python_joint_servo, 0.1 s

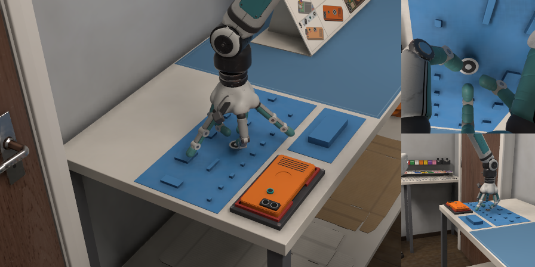R joints -18 58 87 0 35 49, 615 177 20, -1 0 -100, 85 -52 0, 33, tips 0 -25 132, 113 -36 129, 14 20 133, -15 19 132, -113 -37 129. Torso joints 818. Base. Camera -211 1068 874, 60 -57 -57, -72 -69 -6
arm.servo_j([-0.307, 1.019, 1.522, 0.001, 0.606, 0.858])
arm.gripper.move(0.033)
arm.move_thumb(0.000, -0.025, 0.132)
arm.move_index(0.113, -0.036, 0.129)
arm.move_middle(0.014, 0.020, 0.133)
arm.move_ring(-0.015, 0.019, 0.132)
arm.move_little(-0.113, -0.037, 0.129)
torso.move(0.818)
base.move(0.000, 0.000, 0.000)

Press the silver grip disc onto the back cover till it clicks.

arm.servo_j([-0.308, 1.022, 1.526, 0.000, 0.593, 0.859])
arm.move_thumb(0.000, -0.024, 0.133)
arm.move_ring(-0.014, 0.019, 0.132)
arm.move_little(-0.113, -0.036, 0.129)
